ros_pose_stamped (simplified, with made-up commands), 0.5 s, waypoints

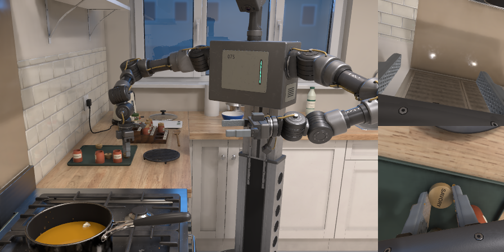R 359 -492 939, 0 0 -100, 46 89 0, 33. L 531 155 1209, 60 -80 -3, 80 60 0, 109. Base. Camera 1454 673 1496, -78 -57 -26, -59 81 1
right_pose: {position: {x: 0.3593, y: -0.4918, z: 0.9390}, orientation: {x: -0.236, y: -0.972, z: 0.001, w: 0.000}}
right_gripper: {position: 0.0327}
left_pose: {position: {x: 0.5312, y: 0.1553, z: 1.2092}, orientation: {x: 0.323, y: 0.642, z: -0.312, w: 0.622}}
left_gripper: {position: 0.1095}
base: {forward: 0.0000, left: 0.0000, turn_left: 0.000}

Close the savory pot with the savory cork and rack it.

right_pose: {position: {x: 0.3628, y: -0.4905, z: 0.9813}, orientation: {x: -0.236, y: -0.972, z: 0.000, w: 0.000}}
right_gripper: {position: 0.0199}
left_pose: {position: {x: 0.5312, y: 0.1552, z: 1.2091}, orientation: {x: 0.323, y: 0.642, z: -0.312, w: 0.622}}
